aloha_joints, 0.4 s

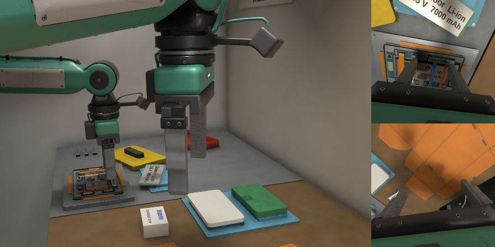R joints 41 10 -63 87 40 -98 60, 530 10 194, 0 0 -100, 0 -100 0, 110. L joints -26 -1 18 111 7 -86 11, 270 360 45, 0 0 -100, 47 -88 0, 62. Torso joints 824. Base. Camera 622 -423 353, -21 95 -24, 98 21 -3
[-0.445, -0.014, 0.308, 1.941, 0.115, -1.505, 0.198, 0.56, 0.708, 0.180, -1.096, 1.511, 0.701, -1.703, 1.055, 1.00, 0.824, 0.000, 0.000, 0.000]

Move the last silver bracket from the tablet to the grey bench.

[-0.415, -0.029, 0.279, 1.890, 0.085, -1.475, 0.214, 0.56, 0.708, 0.181, -1.096, 1.512, 0.701, -1.703, 1.055, 1.00, 0.824, 0.000, 0.000, 0.000]
